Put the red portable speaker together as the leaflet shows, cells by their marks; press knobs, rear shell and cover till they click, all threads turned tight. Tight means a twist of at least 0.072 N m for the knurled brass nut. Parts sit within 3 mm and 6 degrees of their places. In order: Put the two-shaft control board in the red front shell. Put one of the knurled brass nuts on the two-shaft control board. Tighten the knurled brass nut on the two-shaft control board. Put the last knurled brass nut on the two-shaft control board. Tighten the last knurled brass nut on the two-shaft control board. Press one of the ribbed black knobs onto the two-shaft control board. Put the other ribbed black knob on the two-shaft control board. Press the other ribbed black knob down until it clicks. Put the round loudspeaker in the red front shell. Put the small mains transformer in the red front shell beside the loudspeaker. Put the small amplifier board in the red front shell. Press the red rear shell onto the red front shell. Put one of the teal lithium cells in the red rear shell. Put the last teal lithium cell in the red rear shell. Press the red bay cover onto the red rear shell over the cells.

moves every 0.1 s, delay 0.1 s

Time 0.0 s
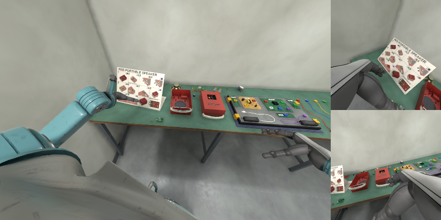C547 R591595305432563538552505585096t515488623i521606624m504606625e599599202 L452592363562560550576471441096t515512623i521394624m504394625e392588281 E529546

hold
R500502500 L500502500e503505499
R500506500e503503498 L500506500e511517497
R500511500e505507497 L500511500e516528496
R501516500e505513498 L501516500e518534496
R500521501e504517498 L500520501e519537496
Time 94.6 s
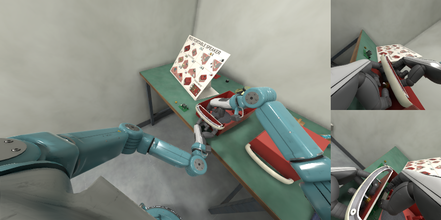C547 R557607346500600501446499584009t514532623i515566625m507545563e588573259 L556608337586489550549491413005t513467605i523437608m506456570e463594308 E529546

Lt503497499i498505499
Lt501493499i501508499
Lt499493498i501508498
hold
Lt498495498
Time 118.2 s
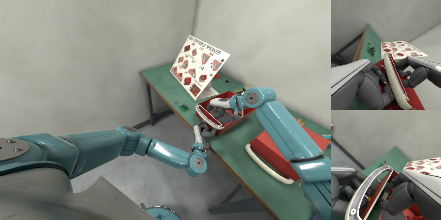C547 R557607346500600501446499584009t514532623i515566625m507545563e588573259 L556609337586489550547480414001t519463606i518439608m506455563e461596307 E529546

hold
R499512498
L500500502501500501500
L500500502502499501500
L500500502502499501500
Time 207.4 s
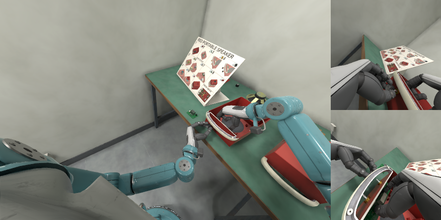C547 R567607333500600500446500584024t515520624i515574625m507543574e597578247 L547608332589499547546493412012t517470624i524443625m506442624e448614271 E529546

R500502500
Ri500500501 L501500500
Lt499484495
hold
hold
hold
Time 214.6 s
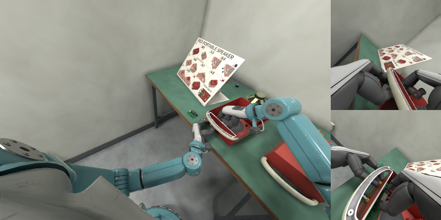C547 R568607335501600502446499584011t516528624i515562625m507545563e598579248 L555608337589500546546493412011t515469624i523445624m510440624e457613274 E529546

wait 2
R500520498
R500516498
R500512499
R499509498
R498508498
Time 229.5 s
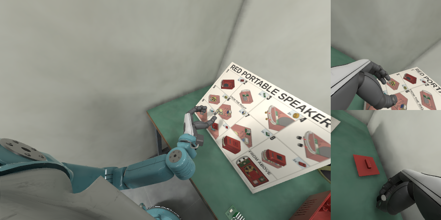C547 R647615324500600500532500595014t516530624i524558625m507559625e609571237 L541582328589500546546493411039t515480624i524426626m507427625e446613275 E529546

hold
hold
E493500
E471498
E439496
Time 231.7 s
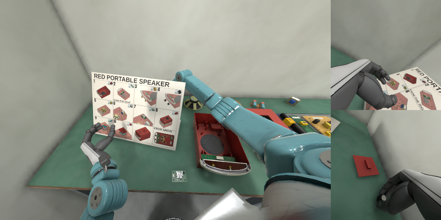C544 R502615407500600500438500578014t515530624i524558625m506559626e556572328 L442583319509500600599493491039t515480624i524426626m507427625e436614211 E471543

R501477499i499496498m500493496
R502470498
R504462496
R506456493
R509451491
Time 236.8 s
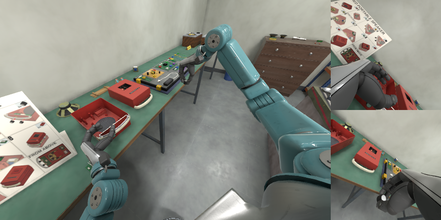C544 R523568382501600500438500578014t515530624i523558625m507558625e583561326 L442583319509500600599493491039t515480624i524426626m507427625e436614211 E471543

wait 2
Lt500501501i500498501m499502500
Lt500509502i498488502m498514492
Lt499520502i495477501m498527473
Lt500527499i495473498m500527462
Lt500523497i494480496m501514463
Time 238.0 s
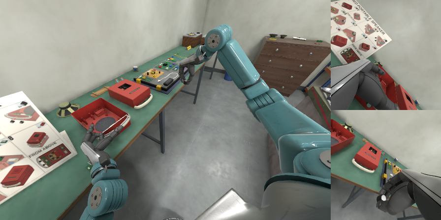C544 R523568382501600500438500578014t515530624i523558625m507558625e583561326 L442583319509500600599493491070t515512623i516398625m506456575e436614211 E471543

R493504494502499503500 L499501501502502502500t500485501i499509500
R488508488504497506500 L498502503504505504500t500487500i500510500
R482513484506495509500 L497502504507508506500t500489500i500508499
R479516481507493512500 L496502505508511507500t500488500i500508499
R478516481508492514500 L495502506508513509500t500486500i500511500
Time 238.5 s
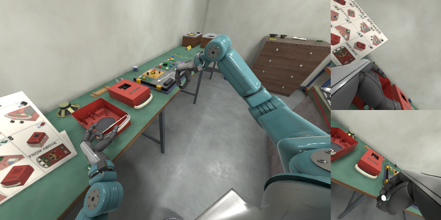C544 R515573376487599508433486573014t515530624i523558625m507558625e588568321 L441584321520492598598503480043t515492624i515411625m506457574e428612208 E471543

R480514482508492514500t501512497i500497499m499492496 L495502506508514510500i500512500
R482513483508492515500 L495502506506514510500t500497500i500511500
R483513484508493515500 L496501507504515510500t500499500i500505500
R484514485508493516500 L496501507503515511500t500499500i500503500
R484513485508494516500 L495501506502514512500t500496499i500506499m500500499
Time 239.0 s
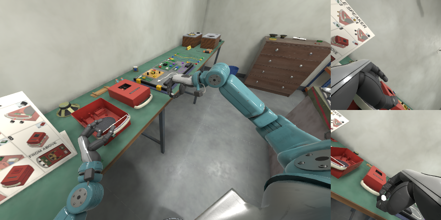C544 R505579368462591518431460561014t516530624i524558625m506558625e593578311 L440584324545488589588522458027t515483624i515424625m506457574e415608206 E471543

R485513486508495516500 L495501506500514512500t500501500i500501500m500499500
R485513486508496517500 L496501507499514512500t500496500i500504500m500499500
R485513486507497517500 L496500507498513512500t500500501i500498500m500500501
R486512487506498517500 L496500506497512513500t500499500i500499500
R485512487506499518500 L496499506496512514500t500501500e478481509
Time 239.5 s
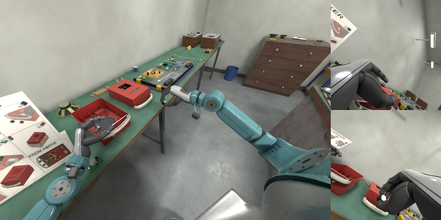C544 R496585360435572526444433548014t516530624i524558625m506558625e594591297 L439585327567502574568539438023t515480625i515427625m506456574e403601208 E471543

R485513487505501518500 L497500507495512514500e475476512
R485513487504503518500 L497499507495510514500e488487510
R485512487502505518500 L497499506495509515500e493491509
R485513487500506517500 L498499505494509515500e491488511
R484513486499507517500 L497499506494509515500e488484513
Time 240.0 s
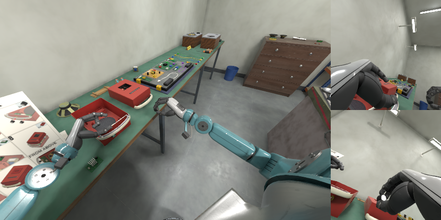C544 R488591354417545534472415545014t516530624i524558625m506558625e592598287 L438586329576527559543547423024t515481624i515426625m506457575e395593213 E471543

R483513486497507517500 L497500507494508516500e489483514
R483512486495506517500t499512497 L498499506494508516500
R484512487494506516500 L498499506495508516500
R489509491495504511500 L499499504497506511500
R495504496498502505500
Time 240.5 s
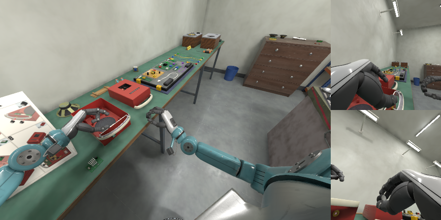C544 R479598346412522542504416554014t515530625i524558625m506558625e583606280 L436587332572555543516547413024t515481624i515426625m506457575e389583222 E471543

L500500500499501501500
R500499500
hold
R500500500
R496503496497502504500 L500500502499503504500
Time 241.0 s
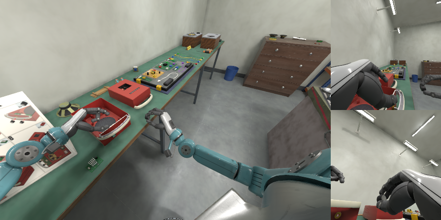C544 R478597346412521542505416554014t515530625i524558625m506558625e582607280 L436587332572556542515546413024t515481624i515426625m506457575e389582222 E471543

R490508492493504510500 L500500505497507510500
R486510489491506514500 L499499507496509514500
R486510489490506514500 L498499507496509516500
R487510489489506514500 L499499507496510516500
R488509490488506513500 L499500507496510516500
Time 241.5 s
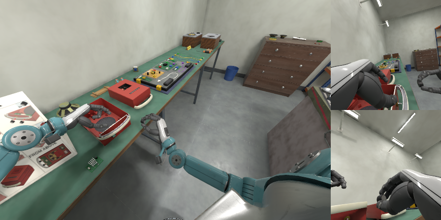C544 R473601342412510547526427564014t515530625i524558625m506558625e573612272 L436587335563572529493542410024t515481624i515426625m506457575e388577229 E471543

R488508491488506512500e477507484 L499500507496510515500
R489507492487506512500e480504490 L499500506497509515500
R490506492487506512500e482503492 L500500507497509516500
R491505492487506511500e483502492 L500500507497509516500
R492505493486505511500e485502494 L500500506497510516500
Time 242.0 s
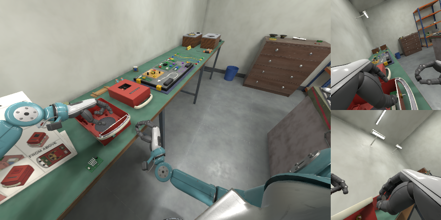C544 R467605337417502556548452574014t515530625i524558625m506558625e561615264 L434588338543589514466530411024t515481624i515426625m506457575e390568240 E471543

R491505493486503512500e487501497 L500500506497510516500
R492505494486501511500e490500499 L500501506497509516500
R493505495485500511500e493500501 L501500506498509516500
R493505495485499511500e495500503 L501501505498509516500
R492504495486499511500e495500505 L501503504498508515500
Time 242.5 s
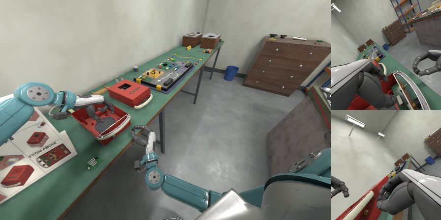C544 R463607334419501558558485580014t515530625i524558625m506558625e555615263 L434589340517598504444513418024t515481624i515426625m506457575e394559251 E471543

R490504498488499509500e492500504 L501508503498506512500
R487503501490499507500e488500502 L501515502498505509500
R486502505494499505500 L500523501499503506500
R486501509497500502500 L500527501
R487500509 L500527500
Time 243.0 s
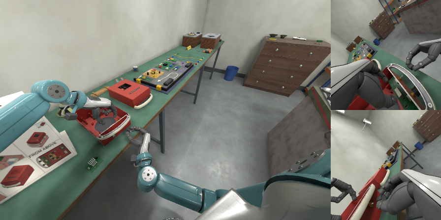C544 R456609335418500557557507582014t515530625i524558625m506558625e548615265 L433598341499600500436499423024t515481624i515426625m506457575e399558256 E471543

R490500507 L500523500
R493500504 L500518500
R496500503 L501514500
L500509500
L500506500
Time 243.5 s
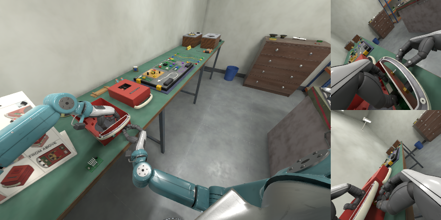C544 R453609337418500557557507582014t515530625i524558625m506558625e544615267 L433607341500600500436500423024t515481624i515426625m506457575e400562255 E471543

hold
R500500500
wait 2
Lt500496500i499503500
Lt500490500i500508500
Lt500487500i500511500
Lt500488500i501512500
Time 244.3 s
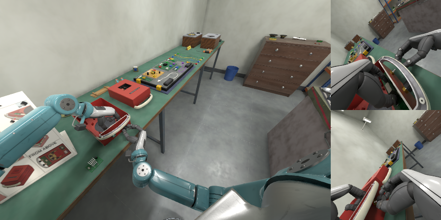C544 R453609337418500557557507582014t515530625i524558625m506558625e544615267 L433607341500600500436500423021t515478625i515428625m506457575e400562255 E471543

Lt501489497i501510497m500500499
Lt503472489i504525489m500500497
Lt505457477i507538477
L500502500t506456476i508539477m500500497
Lt506454475i509541476m500500497
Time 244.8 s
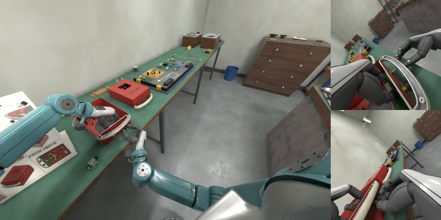C544 R453609337418500557557507582014t515530625i524558625m506558625e544615267 L433607341499600500436499423009t516471624i516437624m506456572e400562255 E471543

Lm500500497
Lm500500497
Lm500500497
hold
Lm500500497
L500505501
L500508501i509541475m500500497
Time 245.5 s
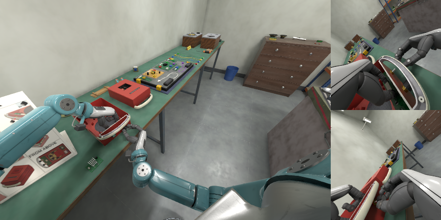C544 R453609337418500557557507582014t515530625i524558625m506558625e544615267 L433607341500600500436500423009t516470624i515437624m506456566e400562255 E471543

L500511500
L500514500
L500516500m500499498
L500518500
L500519500
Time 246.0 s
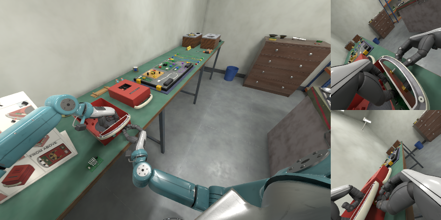C543 R453609338418500557557507582014t515530625i524558625m506558625e544615268 L433608342500600500436500423009t516470624i515437624m506456563e400563256 E471543

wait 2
R498501503 L500520500
R497501504
R497501505499499500500
R496501505
R496502505
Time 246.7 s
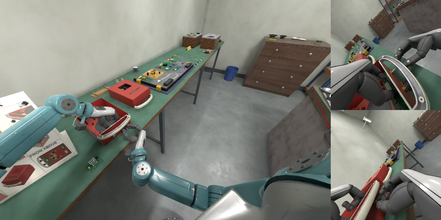C543 R452609339418500557557507582014t515530625i524558625m506558625e543615268 L433607342499600500436500423010t516471624i515437624m506455562e400563256 E471543

R497502504
hold
R499501502
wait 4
R499503504
hold
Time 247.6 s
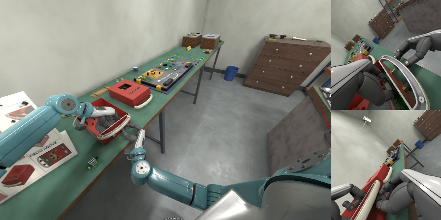C543 R451609339418500557556507582014t515530625i524558625m506558625e542614269 L433607342499600500436500423010t516471624i515437624m506455562e400563256 E471543

hold
hold
R498501502
R497501502500500500500
R496501503
R496501504
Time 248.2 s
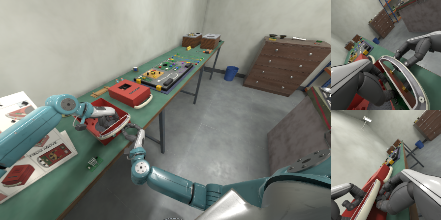C543 R450609340418500557556507582014t515530625i524558625m506558625e542614269 L433607342499600500436500423010t516471624i515437624m506455562e400563256 E471543

R495501505
R495502505
R495502505t501512497i499496499
R495502505e497498507
R496502505e499498509
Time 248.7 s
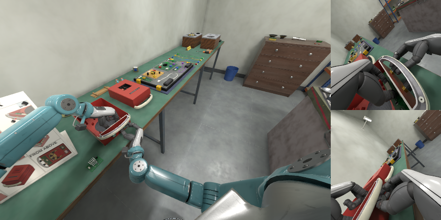C543 R448609341418500557557507582014t516530625i524558625m506558625e540614270 L433607342499600500436500423010t516471624i515437624m506455562e400563256 E471543

R496502504t501514496i499496498m499491496e499499507
R499502502t501516495i499495498e500501497
Rm500491496
Rt500516495m500490495
hold
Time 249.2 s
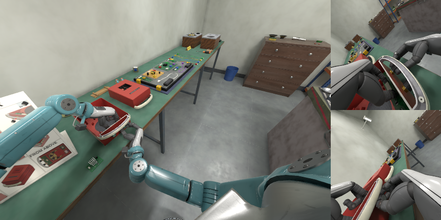C543 R448609341418500557556507582013t516530624i524558625m506558625e540614271 L433607342499600500436500423010t516471624i515437624m506455562e400563256 E471543

hold
hold
R497501503t501527490i498489496m499486493
R496501504t503539481i496482492m499480488
R494502505t504540480m499479488
R493502506t504540480i496481492m499478488e496497510
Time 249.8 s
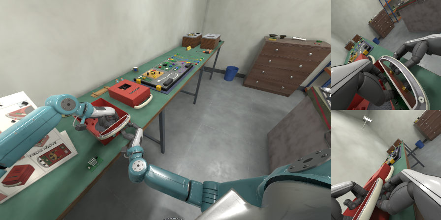C543 R448609341418500557557507582011t516532624i523557625m504557624e539614271 L433608342499600500436500423010t516471624i515437624m506455562e400563257 E471543

R492502507i497481491m500479488e496497514
R490502509i497480491e494496513
R488501510t503540479i498479490m499481490e492496510 L501521500
R488500510
R488499508 L501521499
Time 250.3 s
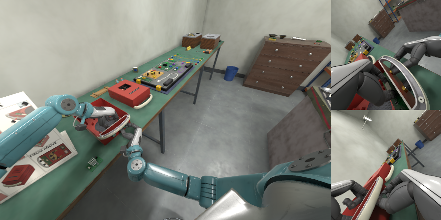C543 R446610343418500557557507582006t527535623i516558625m505553622e539613275 L432608343499600501437500423010t516471624i515437624m506455562e400563257 E471543

R489501504t492530484
R488501500500498500500t493517490i503485494m499489494
hold
Rt493509496i502485494m499489495
hold
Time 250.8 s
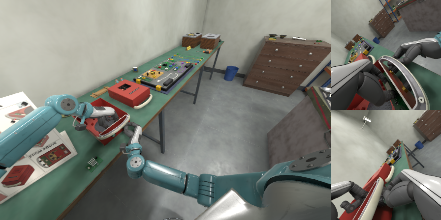C543 R446610345419500558558507581000t528560613i517550622m506547620e537612276 L432608342499600500437500423010t516471624i515437624m506455562e400563256 E471543

R488499499t492511494i501484493m499489494
R490498500t490513492i497482492m499491495
R492498501
R496498502500500500500m499492495
R499498503t489515491m499492495
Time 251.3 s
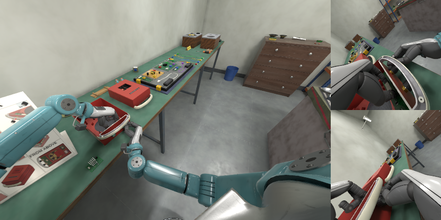C543 R447610345418500558557507582000t532558615i522549623m505541619e538612276 L432608342499600501437500423010t516471624i515437624m506455562e400563256 E471543

R503498502
R507499501i496483492
R511499498t489517490m500496498
R513499494
R513499488500500500500t490518489i496482491m500498499
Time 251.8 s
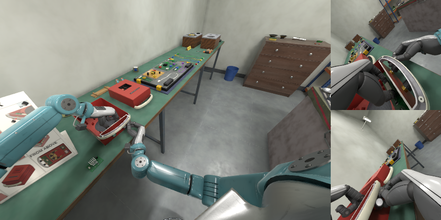C543 R451610345418500558557507582000t532556616i522549624m505535616e541613276 L433608342499600500436500423009t516471624i515437624m506455562e400563256 E471543

R511499487t490519488
R505499493i496481491
hold
Ri496480490
R499501502t489514492i496483491m500502501
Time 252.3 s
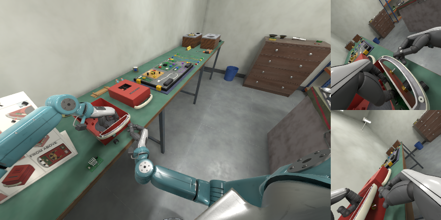C543 R454609340418500558557507582000t532557616i522550625m505533615e546614272 L433608343499600501437500423009t516471624i515437624m506455562e400563256 E471543

Rt488507497i498486492m500505503
Rt487501501i497491495m501507505
Rt486495505i498496497m501509506
Rt487487507i501500500m502510507
Rt488484507i502502501m501510506
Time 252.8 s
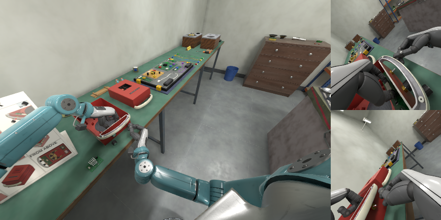C543 R454609341418500558557507582000t530555618i520549623m506543622e546614272 L433608343499600501437500423009t516471624i515437624m506455562e400563256 E471543

Rt495483506i500501501
Rt495482506i500505502m500502500
Rt494471507i500524505m499494490
Rt492457506i498543504m499489471
R498502501t490448502i496544500m500494459
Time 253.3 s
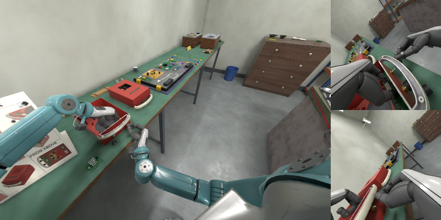C543 R455609341419500558558507581005t528536624i520571629m505540612e546614272 L432608343499600501437500423010t516471624i515437624m506455562e400563256 E471543

Rt492458501i493536494m501502463
Rt492466498i495520494m501505480
Rt494483496
Rm500502497
Rt497494498i501503499
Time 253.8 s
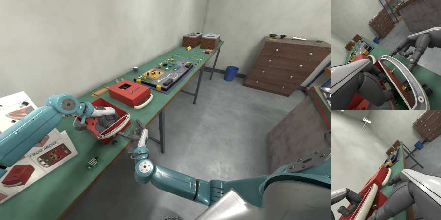C543 R454609340418500558557507582069t517489624i514603624m506542576e546614272 L433608343499600501436500423009t516471624i515437624m506455562e400563256 E471543

R499502500t499507501i501494501
R499502498499500498500t499515501i500489501
R499503493498501496500t499516501i500489500
R498503487497502494500t499512500
R497503482496502492500t500512500i501493499
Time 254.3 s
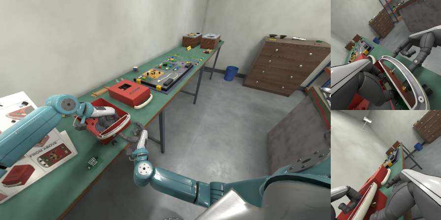C543 R454609337419506559559505581049t515504624i515590625m506544574e545615269 L433608343499600501436500423009t516471624i515437624m506455562e400563256 E471543

R496504479496502491500t500513500i501489500
R493504480496502491500t500513500i501487500e490500488
R490505482496502491500t500509500i500488500e488498497
R487505484496502491500t500508499i500490499m500500499e485497504
R484506485496502491500t500498500i500499500m501500500e482496506
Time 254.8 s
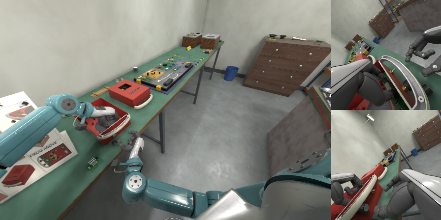C543 R451611327423521561562501578026t515519624i515576625m506544574e541615265 L433608343499600501436500423009t516471624i515437624m506455562e400563256 E471543

R484506488496502492500t500501500i500499500e481496507
R485506490496502494500t501512498i501486498m500500499e482495508
R488505493497501495500t500501500i500499500m499500500e486496509
R492503496498501496500t501509499i501492499m500500499e491497507
R496502499t499494501i499507501m500500501e495498505
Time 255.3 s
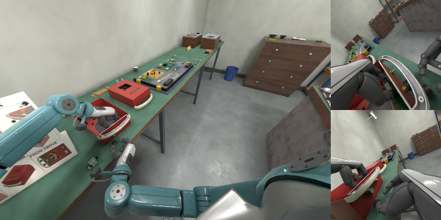C543 R444614320429533562565498576016t516525624i516568624m506543573e533612268 L433608343499600501436500423009t516471624i515437624m506455562e400563256 E471543

R498502500
hold
hold
hold
R498503504t500504500i500498500
R496505505t501513498i501489498m500500498e498498508
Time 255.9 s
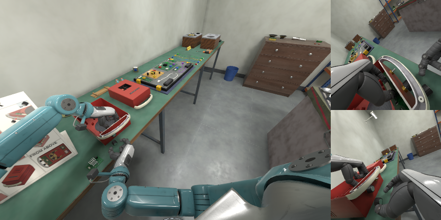C543 R444614320429534562565497576023t515520624i515573625m506543574e531612270 L433608343499600501436500423009t516471624i515437624m506455562e400563256 E471543

R494506507t500503500i500498500m500501500e496497512
R494507508t501512498i501489498m500500498e495497512
R493507508t499495501i499504501m500500501e495497510
R494506507t500495501e495496510
R495504505e496497509
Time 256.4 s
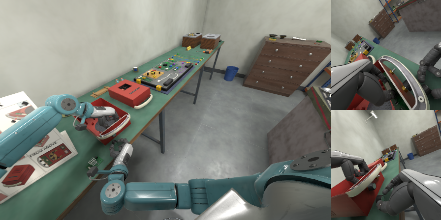C543 R441617322429534562565497576011t515529624i516566625m506543573e528610275 L433608343499600501436500423009t516471624i515437624m506455562e400563256 E471543

R497504504e498498508
Rt500499500
hold
hold
Rt500506500i500495500
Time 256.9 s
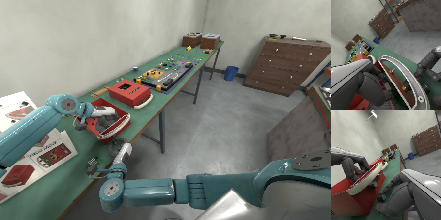C543 R440617323429534562565497576019t515524625i515570625m506544574e528609277 L433608343499600501436500423009t516471624i515437624m506455562e400563256 E471543

hold
Ri500495500
Rt500505500i500495500
Rt499504500i500495500
Rt500504500i501495500
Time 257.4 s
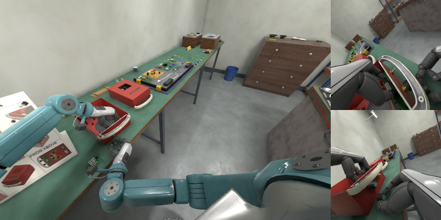C543 R440617323429534562565497576009t515530625i515564626m506544574e528609277 L433608343499600501436500423009t516471624i515437624m506455562e400563256 E471543

Rt500502499i500497499
Rt501507498i501493498m500500498
Rt501512496i501488496m500500497
Rt501513496i502488496m500500497
Rt501514496i502487496m500500497
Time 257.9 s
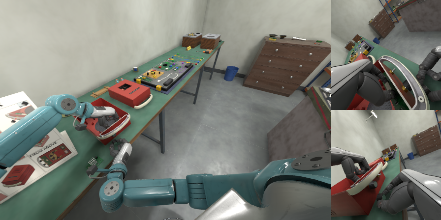C543 R440617323429534562565497576007t515532624i515562625m506544572e528609277 L433608343499600501436500423009t516471624i515437624m506455562e400563256 E471543

Rm500500497
Rm500500497
Rm500500497
hold
R500501502m500500497
R500499501e500498505
R503496502500499500500m500500497e504498511
